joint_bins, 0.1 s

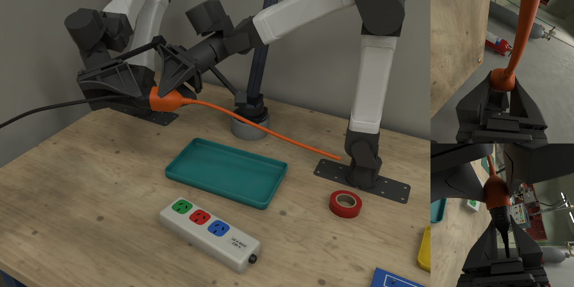R joints 10 -38 154 -6 47 89, 290 -107 201, 55 80 -25, 32 7 94, 31. L joints 82 4 118 -3 148 -53, 273 -58 202, 90 -35 -26, 31 10 95, 41. Camera 803 344 566, -72 -40 -57, -49 87 0

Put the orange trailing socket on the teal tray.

129 128 128 129 129 128 70 128 128 127 131 128 130 106
